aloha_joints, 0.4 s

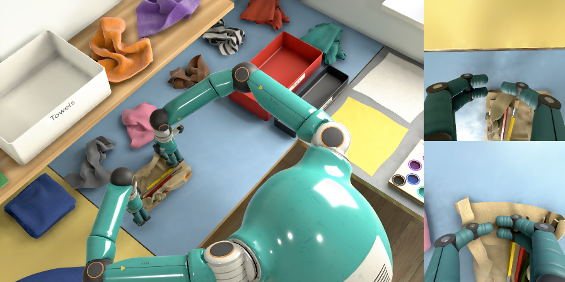R joints 125 35 -107 74 -70 65 60, 573 -26 4, 0 0 -100, -100 1 0, 4, tips 0 -11 130, 12 10 131, -12 11 131. L joints 90 67 -61 107 -97 88 56, 504 207 23, 1 -1 -100, 100 -7 1, 19, tips 0 19 129, 12 -18 131, -12 -17 131. Torso joints 363. Base. Camera -264 627 1614, 39 -41 -82, -76 -65 -4
[1.570, 1.169, -1.067, 1.874, -1.698, 1.536, 0.983, 0.15, 0.000, 0.019, 0.129, 0.012, -0.018, 0.131, -0.012, -0.017, 0.131, 2.184, 0.606, -1.870, 1.293, -1.229, 1.127, 1.051, 0.03, 0.000, -0.011, 0.130, 0.012, 0.010, 0.131, -0.012, 0.011, 0.131, 0.363, 0.000, 0.000, 0.000]

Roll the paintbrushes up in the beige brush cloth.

[1.558, 1.137, -1.082, 1.867, -1.727, 1.523, 1.003, 0.16, 0.000, 0.019, 0.129, 0.012, -0.018, 0.131, -0.012, -0.018, 0.131, 2.184, 0.605, -1.871, 1.294, -1.230, 1.126, 1.052, 0.03, 0.000, -0.011, 0.130, 0.012, 0.010, 0.131, -0.012, 0.010, 0.131, 0.363, 0.000, 0.000, 0.000]
